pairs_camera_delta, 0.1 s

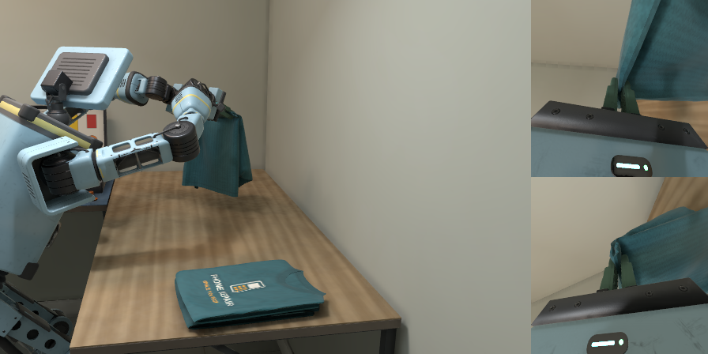R -131 -232 1913, 57 27 77, -30 95 -11, 8. L -276 -268 2033, 58 26 77, -29 95 -9, 8. Base. Camera 1425, 3 -97 -24

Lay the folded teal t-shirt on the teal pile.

R: position x=+7 y=+2 z=-6 rotation rx=-0.2 ry=+5.8 rz=+1.4 grip=-4 | L: position x=+19 y=-2 z=+8 rotation rx=+0.3 ry=+5.9 rz=+1.4 grip=-1 | base forward=+0 left=+0 turn_left=+0.0
